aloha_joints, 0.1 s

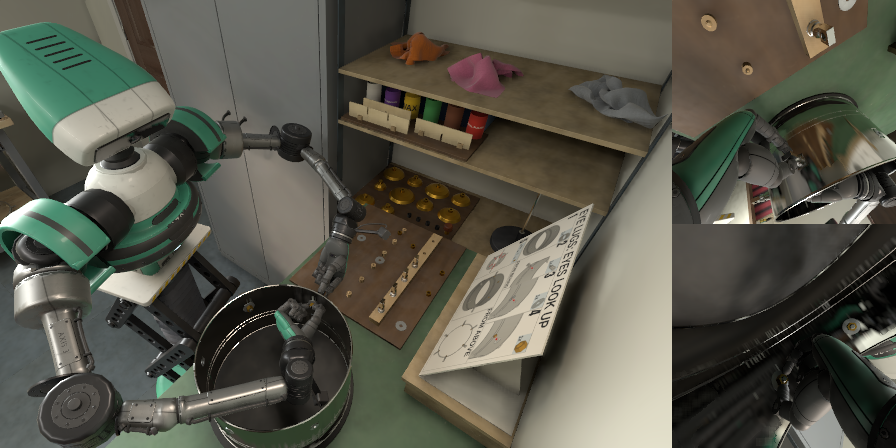R joints 72 44 -85 82 153 -75 151, 450 -25 117, 15 99 0, -88 13 -45, 6, tips 15 31 107, 19 60 109, 7 45 63, -10 43 56, -22 42 51. L joints 70 49 -78 95 123 -59 110, 459 15 115, -15 -99 0, -1 0 100, 0, tips 17 -35 124, 18 -56 126, 6 -45 63, -10 -43 56, -22 -42 51. Torso joints 345. Base. Camera 664 -486 833, -24 70 -68, 95 32 0
[1.213, 0.849, -1.363, 1.654, 2.149, -1.024, 1.923, 0.00, 0.017, -0.035, 0.124, 0.018, -0.056, 0.126, 0.006, -0.045, 0.063, -0.010, -0.043, 0.056, -0.022, -0.042, 0.051, 1.249, 0.774, -1.481, 1.425, 2.674, -1.309, 2.628, 0.07, 0.015, 0.031, 0.107, 0.019, 0.060, 0.109, 0.007, 0.045, 0.063, -0.010, 0.043, 0.056, -0.022, 0.042, 0.051, 0.345, 0.000, 0.000, 0.000]

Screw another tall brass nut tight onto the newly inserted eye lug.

[1.213, 0.848, -1.363, 1.654, 2.149, -1.024, 1.922, 0.13, 0.016, -0.025, 0.124, 0.017, -0.069, 0.125, 0.006, -0.044, 0.068, -0.010, -0.040, 0.059, -0.022, -0.041, 0.052, 1.249, 0.775, -1.482, 1.426, 2.672, -1.309, 2.628, 0.19, 0.015, 0.021, 0.107, 0.017, 0.069, 0.108, 0.007, 0.044, 0.068, -0.010, 0.042, 0.058, -0.022, 0.042, 0.051, 0.345, 0.000, 0.000, 0.000]
